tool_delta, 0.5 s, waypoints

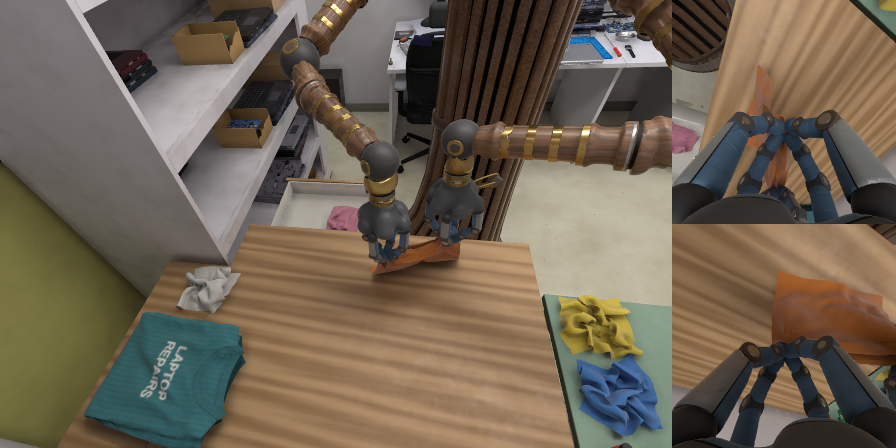R 47 731 534, 2 99 -13, 85 -8 -51, 0, tips 0 -7 178, 12 -1 173, 3 12 178, -11 -1 176. L 222 722 571, 2 99 -13, 87 -8 -49, 7, tips 0 14 174, 12 0 173, 1 -13 173, -13 0 173. Base. Camera 1699, -8 74 66, 99 11 0

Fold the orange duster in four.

R484477459498491536500t500527480i473501479m497462469r535502472 L444511469499491533493t500482488i473500480m499527481r526500481 B500500500
